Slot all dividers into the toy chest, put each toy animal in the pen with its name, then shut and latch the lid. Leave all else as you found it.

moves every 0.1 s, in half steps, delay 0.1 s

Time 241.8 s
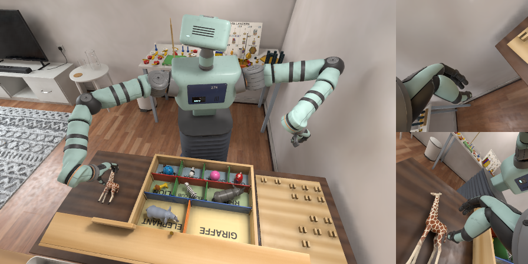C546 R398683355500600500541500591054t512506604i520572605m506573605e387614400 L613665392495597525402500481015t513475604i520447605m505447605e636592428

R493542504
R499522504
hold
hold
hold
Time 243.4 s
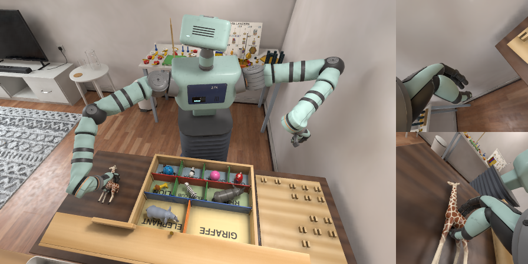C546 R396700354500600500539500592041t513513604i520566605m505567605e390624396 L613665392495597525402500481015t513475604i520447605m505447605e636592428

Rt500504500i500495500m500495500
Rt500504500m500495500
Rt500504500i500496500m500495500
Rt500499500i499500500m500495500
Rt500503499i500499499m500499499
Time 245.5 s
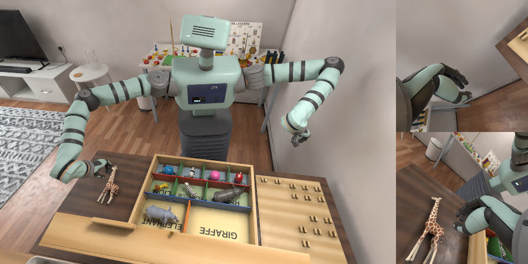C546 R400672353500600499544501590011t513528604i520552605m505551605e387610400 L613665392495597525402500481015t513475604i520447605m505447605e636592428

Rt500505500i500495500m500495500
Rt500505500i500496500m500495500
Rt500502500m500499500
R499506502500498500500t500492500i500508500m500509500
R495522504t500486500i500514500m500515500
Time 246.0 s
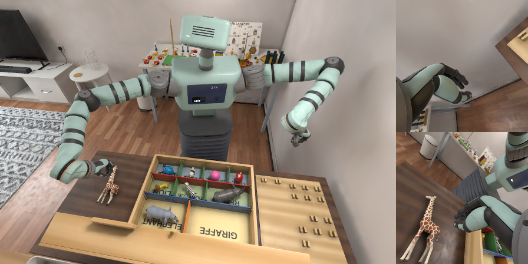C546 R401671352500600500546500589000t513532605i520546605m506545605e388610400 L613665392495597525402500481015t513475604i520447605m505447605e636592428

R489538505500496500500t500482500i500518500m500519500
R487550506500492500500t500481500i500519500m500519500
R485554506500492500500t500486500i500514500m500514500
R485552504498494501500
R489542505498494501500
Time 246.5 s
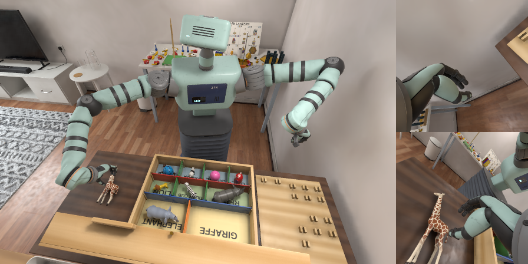C546 R398683353500600500542499591047t513510605i520569605m506570605e388615398 L613665392495597525402500481015t513475604i520447605m505447605e636592428

R493530504
R497516503500498500500
hold
hold
R501496502
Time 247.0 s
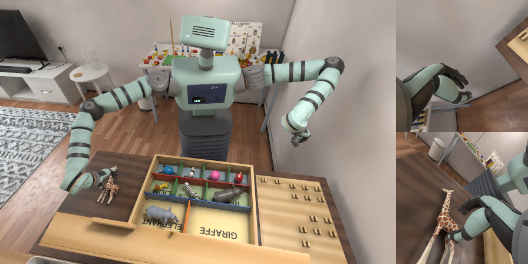C546 R396691353500600500539499592053t513506605i520572605m506573605e389619397 L613665392495597525402500481015t513475604i520447605m505447605e636592428

hold
R501504502
R501522502498498501500
R501540502t500503500i500496500m500496500
R501544504t500504500i500495500m500495500
R501534504t500504500
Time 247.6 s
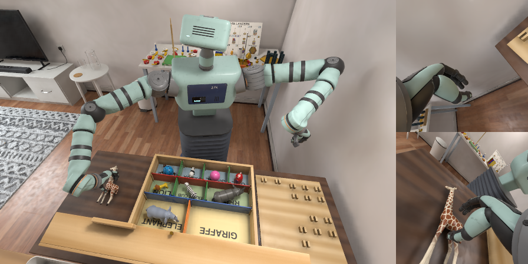C546 R396696353500600500538500593052t513507605i520572605m506572605e390622396 L613665392495597525402500481015t513475604i520447605m505447605e636592428

R501516502t500501500i500499500m500499500
R501502502t500506500i500497500m500497500
Rt500502500i500499500m500499500
Rt500503500i500497500m500497500
Rt500500499i500499500m500499500
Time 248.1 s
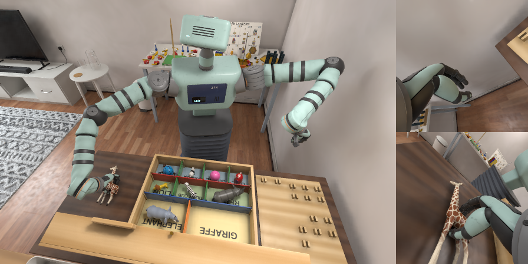C546 R396701353500600500538500593041t513513605i520566605m506567605e391625395 L613665392495597525402500481015t513475604i520447605m505447605e636592428

Rt500504500i500495500m500495500
Rt500504500i500495500m500495500
Rt500504500i500495500m500495500
Rt500504500i500495500m500495500
Rt500504500i500495500m500495500
Rt500504500i500495500m500495500
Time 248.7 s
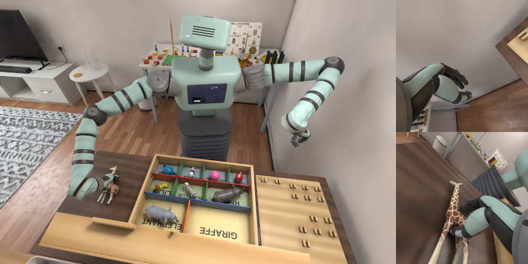C546 R396701353500600500538500593030t513517605i520560605m506560605e391625395 L613665392495597525402500481015t513475604i520447605m505447605e636592428

Rt500499500i500500499m500495500
Rt500505499i499497499m500498499
Rt501512497i499495499m499497498
Rt501519495i499492498m499494497
Ri499492498
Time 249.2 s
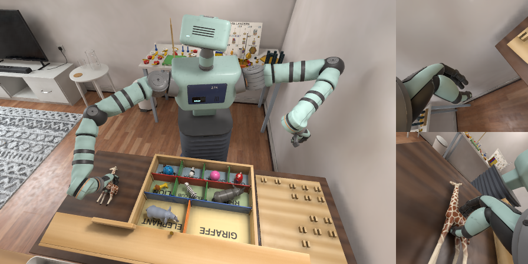C546 R396701353500600500538500593026t513518604i520558605m506556605e391625395 L613665392495597525402500481015t513475604i520447605m505447605e636592428

Rt501516496i499491498m500493497
hold
hold
R501482502
R501464502
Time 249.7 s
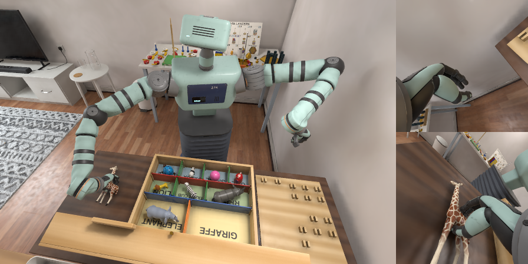C546 R396701353500600500538500593024t513521604i520557605m505556605e391625395 L613665392495597525402500481015t513475604i520447605m505447605e636592428

R501450502i499492498m500493498
R501442504t500505499i500494499
R501446504i500495499m500497500
R501456502i500495499m500497500
R501474502t500503500m500497500
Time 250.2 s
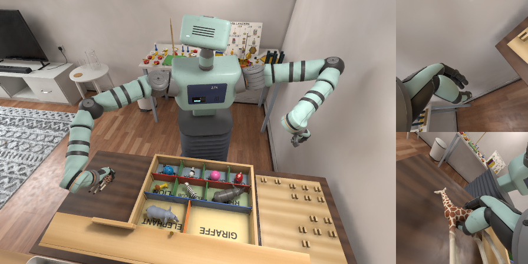C546 R396688353500600499538501593001t513534601i519547603m505547602e389618398 L613665392495597525402500481015t513475604i520447605m505447605e636592428

Rt500504499i499496499m500497500
Rt500505499
Rt500505499i499496499m500498500
Rm500498500
Ri500495499
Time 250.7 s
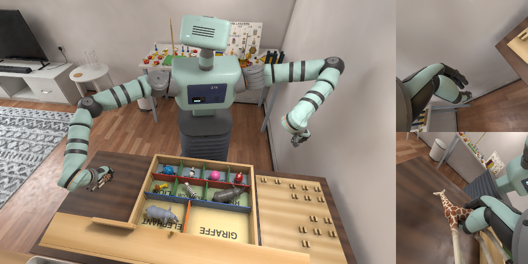C546 R396686353500600499538500593000t513536601i519546603m505544602e388616398 L613665392495597525402500481015t513475604i520447605m505447605e636592428

Rt501505498m499497499
Ri499494498
Rt501506498
R503496503
hold
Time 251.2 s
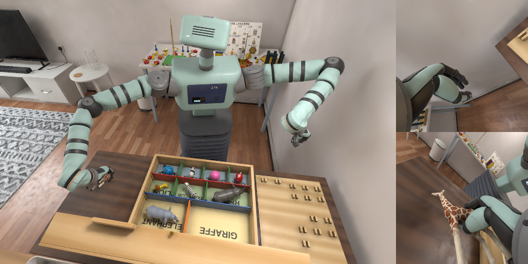C546 R396686353500600500538500593000t512536602i519545604m504543602e388616398 L613665392495597525402500481015t513475604i520447605m505447605e636592428

R501496502
R501484502
R501464502
R501442502
R501424504
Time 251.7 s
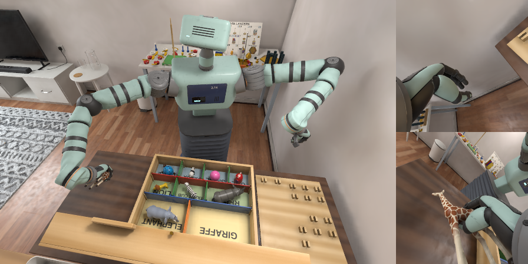C546 R396681353500600499538501593000t512536602i519545604m504543602e388614399 L613665392495597525402500481015t513475604i520447605m505447605e636592428

R505416503500502500500
R510414499500504500500
R529432492502512499500
R560464483502526499500
R578488476500534500500t500506498
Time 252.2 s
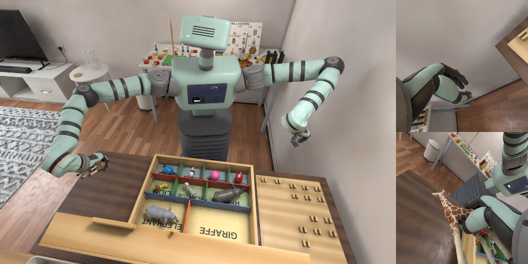C546 R401661352500600499545501589000t512536602i519544604m504543602e388605401 L613665392495597525402500481015t513475604i520447605m505447605e636592428

R582496475500534500500
R584498474500536500500
R584498474499536498500
R585498476499536498500
R585498476499538498500
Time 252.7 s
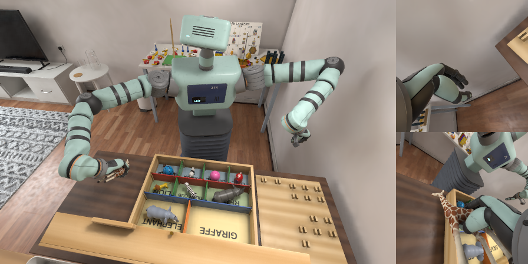C546 R424661344499600500572501570000t512536602i519544604m504543602e391611396 L613665392495597525402500481015t513475604i520447605m505447605e636592428

R584498474499538498500i499494498
R584498472499536498500
R584498472499536498500
R584498472499538498500
R583498470498538499500
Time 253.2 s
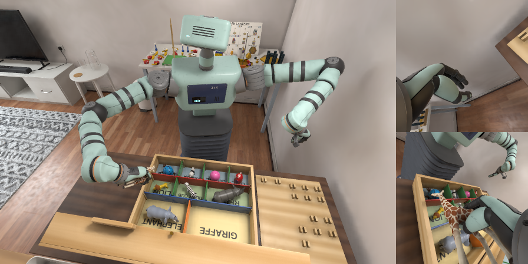C546 R447661336499600501591501541000t512536602i519544604m504543602e396617390 L613665392495597525402500481015t513475604i520447605m505447605e636592428

R582498468498536499500
R582498466498536499500
R583498464498538499500
R583498462499538498500
R583498462499536496500
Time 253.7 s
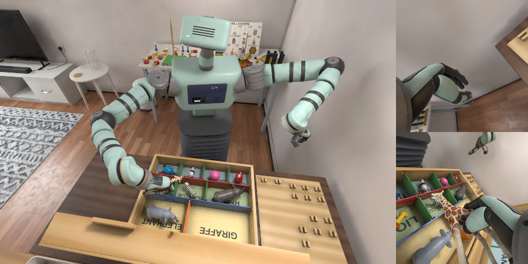C546 R470661326499600501600501507000t512536602i519544604m504543602e405623382 L613665392495597525402500481015t513475604i520447605m505447605e636592428

R583498462498536499500
R580498461498538499500t501506499
R580498461498538499500
R580498461498536499500i499494498m500498499
R580498461498536499500t502507498
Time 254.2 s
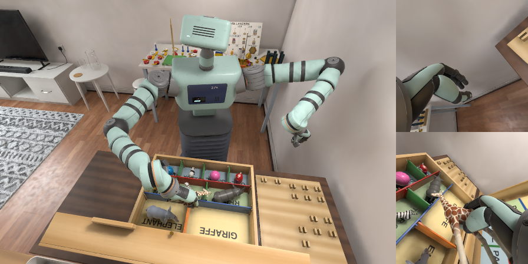C546 R492661315500600502596501473000t512535603i519544604m504543602e420625373 L613665392495597525402500481015t513475604i520447605m505447605e636592428

R583498462498536499500m500497499
R575504464496534499500i499493497
R564518469496530501500t501507497
R544530479498520501500
R520536490498510499500
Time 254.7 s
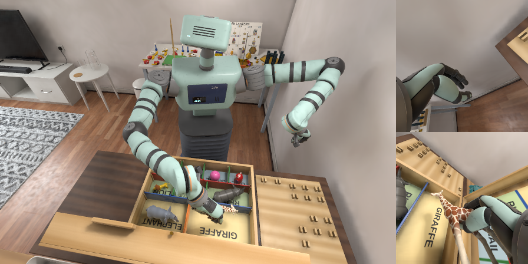C546 R512664305499600502584501446000t512535603i520544604m504542603e439624368 L614665392495597525402500481015t513475604i520447605m505447605e636592428

R502530499
R497512503i498494498
hold
hold
hold
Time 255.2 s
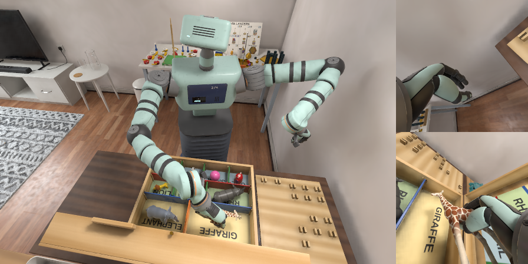C546 R514669304500600501582500443000t512535602i519544604m504542602e442628368 L613665392495597525402500481015t513475604i520447605m505447605e636592428

Ri499493497
R496498501
hold
hold
hold
R497518503
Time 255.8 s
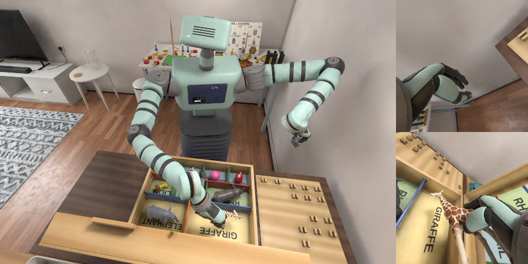C546 R513669304500600501582500443000t512535602i520543604m504542602e442628368 L614665392495597525402500481015t513475604i520447605m505447605e636592428

R497542503
R499558502498502501500
R499564502
R497554505
R497542505
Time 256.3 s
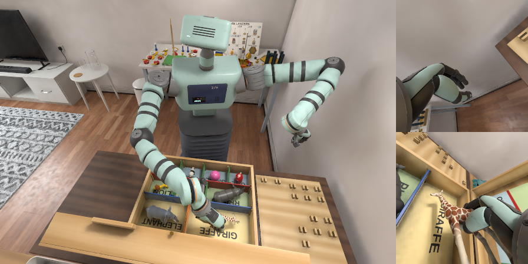C546 R514680304500600500582500443000t512535602i520543604m504542602e444635369 L614665392495597525402500481015t513475604i520447605m505447605e636592428

R499532504
R499524502
R497522503
R499520502t502507498
R499520502
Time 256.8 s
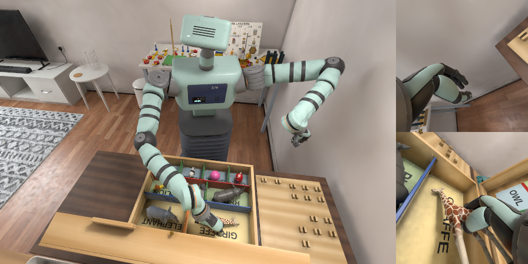C546 R513691304500600500582500443000t512535602i519543603m504542602e445640371 L614665392495597525402500481015t513475604i520447605m505447605e636592428

R497520503
R497520503
R499518502t501502499i499497499m501500500
R499510502t500499500i500499500m501502501
hold
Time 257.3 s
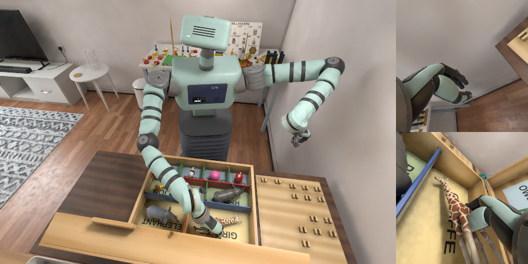C546 R513698304500600500582500443000t513536603i519542603m504542603e447643372 L614665392495597525402500481015t513475604i520447605m505447605e636592428

hold
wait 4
R499494502
hold
hold
hold
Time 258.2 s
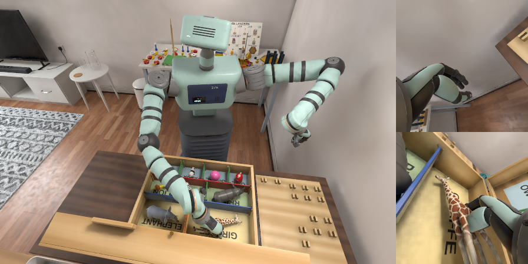C546 R513699304500600500582500443000t512534603i520542604m505543603e447643372 L614665392495597525402500481015t513475604i520447605m505447605e636592428

Ri500499500
Rt500501500i500501500
Rt500499500m500501500
Rt500498500i500502500m500502500
R497496503t500497500i500502500m500503500
Rt500496500i500503500m500504500
Rt500488501i501512501m500511501
Rt501480501i501520501m500516502
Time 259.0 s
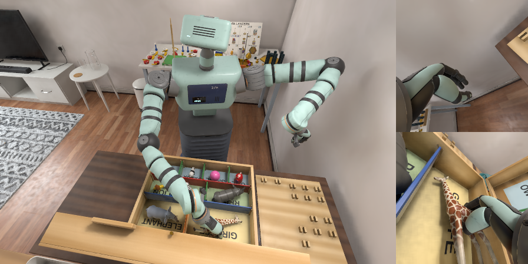C546 R513699304500600500582500443002t512531603i520545604m505546603e447643372 L614665392495597525402500481015t513475604i520447605m505447605e636592428

Rt501474500i500525500m500520501
Rt501479500i499519500m500519501
Rt500491500i499510500
Rm500506500
hold
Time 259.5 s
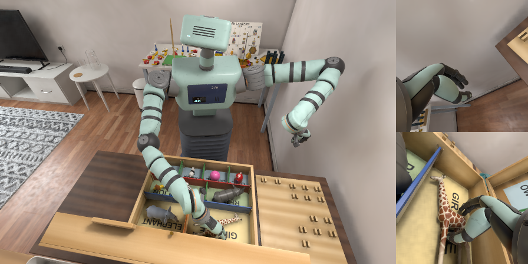C546 R513699304500600500582500443057t513503604i520573605m505572605e447643372 L614665392495597525402500481015t513475604i520447605m505447605e636592428

Rt500501500
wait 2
R499476502
R499456502
R497446505
R497440505
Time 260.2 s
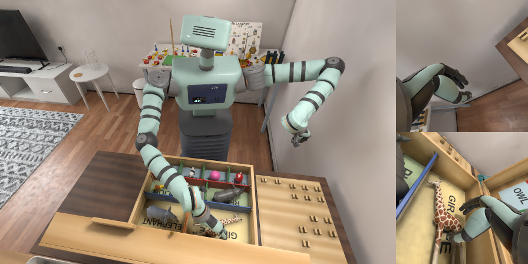C546 R513693304500600500582500443056t513505604i520574605m505574605e446641371 L614665392495597525402500481015t513475604i520447605m505447605e636592428

R495426504
R485416506
R459420518
R430432530
R410448536
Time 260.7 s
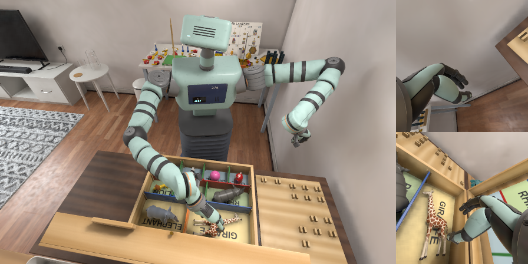C546 R507673306500600499582500442056t513505604i520574605m505574605e437631369 L614665392495597525402500481015t513475604i520447605m505447605e636592428

R403460538
R399468539
R401468539
R401468539
R399468539
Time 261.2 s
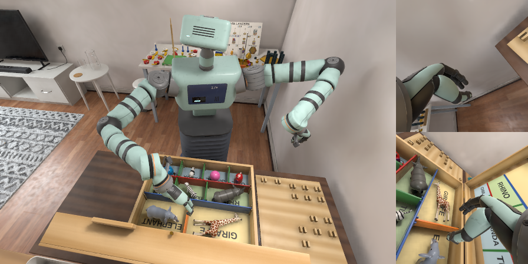C546 R481663316500600499582499442056t513505604i520574605m505574605e411626378 L613665392495597525402500481015t513475604i520447605m505447605e636592428

R399468539
R401468539
R400468537
R400468537
R401468539
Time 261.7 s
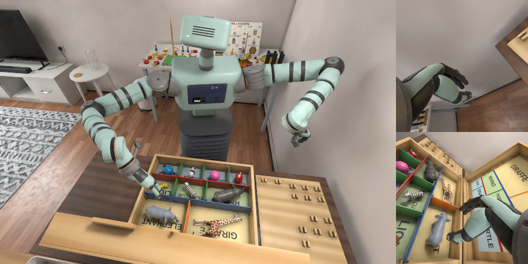C546 R453654326500600499582499442056t513505604i520574605m505574605e391620395 L613665392495597525402500481015t513475604i520447605m505447605e636592428

R401468539
R401468539
R401468539
R408470536
R418472532
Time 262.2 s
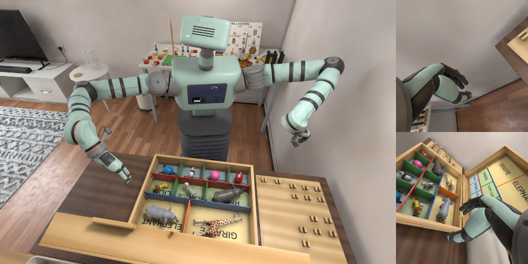C546 R426646337500600499582500443056t513505604i520574605m505574605e380609414 L613665392495597525402500481015t513475604i520447605m505447605e636592428

R436478524
R455484517500500500500
R478490510
hold
hold
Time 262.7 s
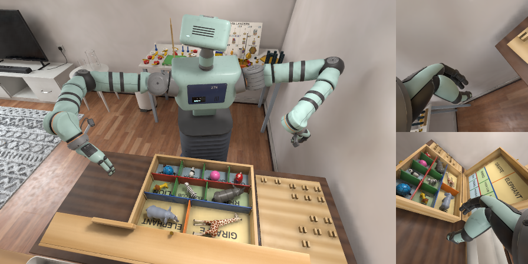C546 R414642341500600499582499443056t513505604i520574605m505574605e378601424 L613665392495597525402500481015t513475604i520447605m505447605e636592428

R501498502
hold
hold
R501498504
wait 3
R501490504 L501490502
R501478504e499490498 L501478502e498486501
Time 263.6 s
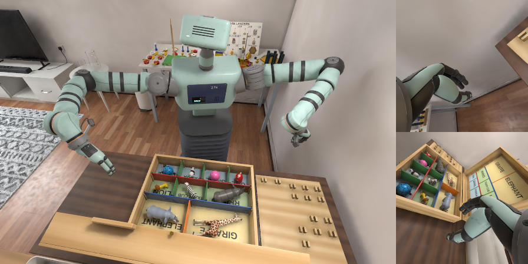C546 R414642341500600500582500443056t513505604i520574605m505574605e378601424 L613665392495597525402500481015t513475604i520447605m505447605e636592428

R501464504e499480498 L501466504e498470501
R502454506498500501500e499474498 L500458506498500501500e496458501
R500450506e501474496 L500452506e494454502
R499446504e502474493 L501446502e495454504
R500452500e503472495 L502452499e494458502
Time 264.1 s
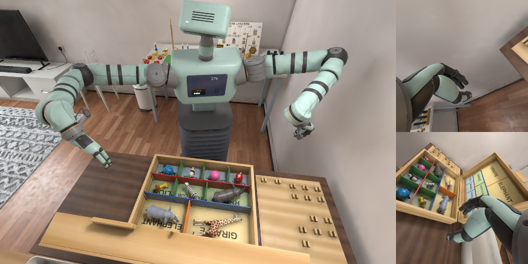C546 R414631342500600499582499443056t513505604i520574605m505574605e378595424 L613654393495597524402500481015t513475604i520447605m505447605e635584430

R502458499e503472495 L502458499e496462499
R502460501e503472497 L501460502e496460499
R501458502e503468497 L501458504e494456500
R499460504e503468497 L501460504e493460498
R501460504e503470497 L501460502e495460497
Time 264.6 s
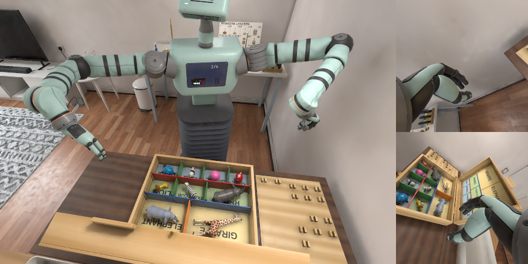C546 R414619342500600499582499443056t513505604i520574605m505574605e379586424 L613642392495597524402500481015t513475604i520447605m505447605e634572431

R501456502e505466495 L500456500e493456498
R500458500e505466496 L500458500e496458499
R502458501e505466496 L501458502e496460499
R501458502e503464497 L501460502e496458499
R501458502e505464496 L501458504e495458497
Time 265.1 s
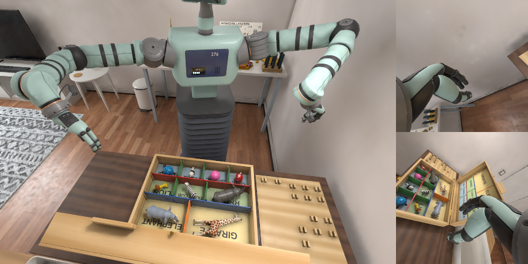C546 R414608341500600499582499443056t513505604i520574605m505574605e380576424 L613631392495597525402500481015t513475604i520447605m505447605e633560431

R501458502e505462496 L501458502e495456497
R501458502500500500500e505460496 L501458502500500500500e493454496
R501464502e505464495 L502462501e495458495
R501472502e503468497 L501470502e496464493
R501482502e503478497 L501482502e496478493
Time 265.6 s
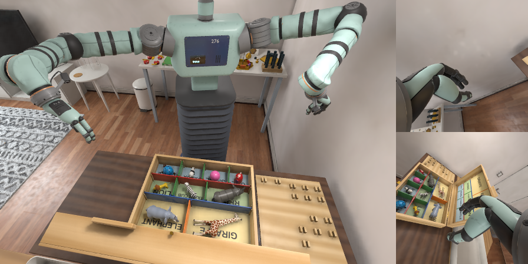C546 R414598341500600499582499443056t513505604i520574605m505574605e380566423 L613621392495597525402500480015t513475604i520447605m505447605e631548431

R502492501 L501494502500500500500
hold
hold
R501494502500500500500
hold
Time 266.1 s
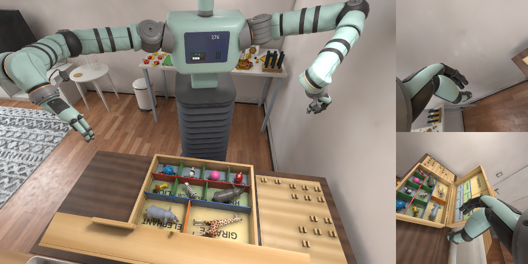C546 R414597341500600499582499443056t513505604i520574605m505574605e380563423 L613620392495597525402500481015t513475604i520447605m505447605e631545431

B500500502
B499501510
B497502524
B495503538
B494505551
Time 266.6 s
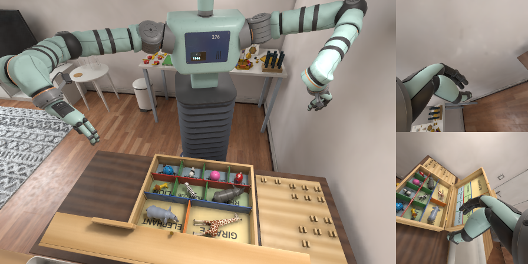C546 R421597337501600500585499447056t513505604i520574605m505574605e383563419 L617619398494597525403500476015t513475604i520447605m505447605e633545436

B493506560
B492506566
B491506570
B491506569
B492505564
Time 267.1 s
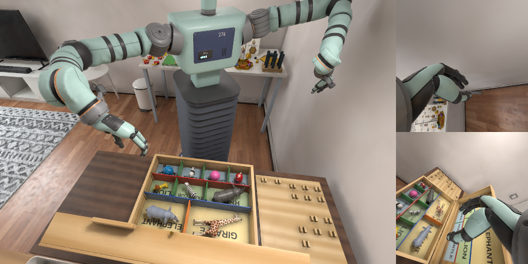C546 R454597326500600500594500467056t513505604i520574605m505574605e400563396 L633620428489597523411500455015t513475604i520447605m505447605e639545471

B493505557
B495504547
B496503534
B498502519
hold
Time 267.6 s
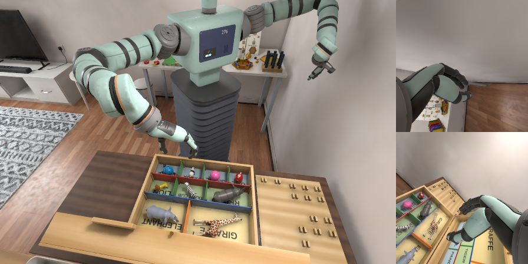C546 R487596322500600500599500487056t513505604i520574605m505574605e418563380 L640620459484597520422500438015t513475604i520447605m505447605e638545500

hold
hold
hold
hold
hold
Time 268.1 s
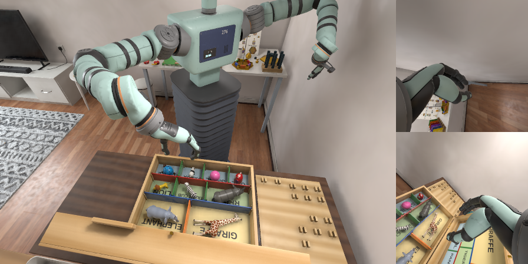C546 R487597322501600500599499487056t513505604i520574605m505574605e419563379 L640619459484597520422500437015t513475604i520447605m505447605e638545502

hold
hold
hold
hold
Re501482502
Re501464504
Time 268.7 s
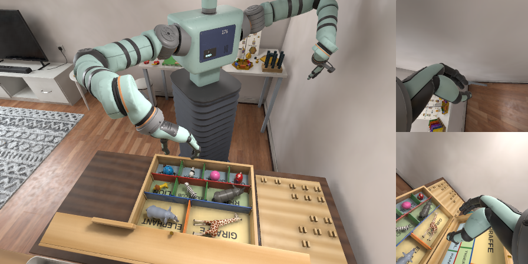C546 R487597322501600500599499487056t513505604i520574605m505574605e419563379 L640619459484597520422500437015t513475604i520447605m505447605e638545502

Re502458506
Re505458505
Re505462505
Re507464504
Re509464504
